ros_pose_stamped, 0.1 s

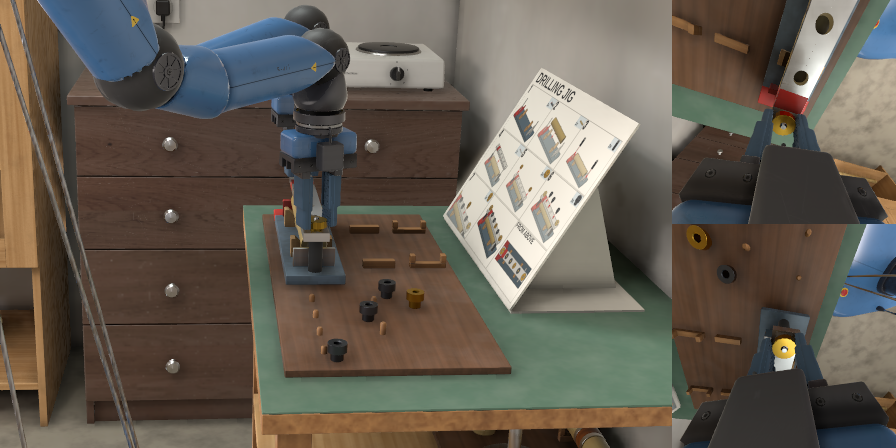R 401 211 845, 0 0 -100, -88 -47 0, 29. L 366 479 844, 0 0 -100, -96 -29 0, 29. Base. Camera 445 -1202 1295, -1 95 -31, 100 2 4
right_pose: {position: {x: 0.4011, y: 0.2112, z: 0.8449}, orientation: {x: 0.857, y: -0.515, z: 0.003, w: 0.000}}
right_gripper: {position: 0.0289}
left_pose: {position: {x: 0.3658, y: 0.4786, z: 0.8438}, orientation: {x: 0.804, y: -0.595, z: 0.000, w: 0.002}}
left_gripper: {position: 0.0289}
base: {forward: 0.0000, left: 0.0000, turn_left: 0.000}

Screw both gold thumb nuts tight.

right_pose: {position: {x: 0.4012, y: 0.2132, z: 0.8456}, orientation: {x: 0.731, y: -0.682, z: 0.002, w: 0.001}}
right_gripper: {position: 0.0193}
left_pose: {position: {x: 0.3663, y: 0.4804, z: 0.8445}, orientation: {x: 0.666, y: -0.746, z: -0.001, w: 0.002}}
left_gripper: {position: 0.0190}
base: {forward: 0.0001, left: 0.0001, turn_left: 0.000}
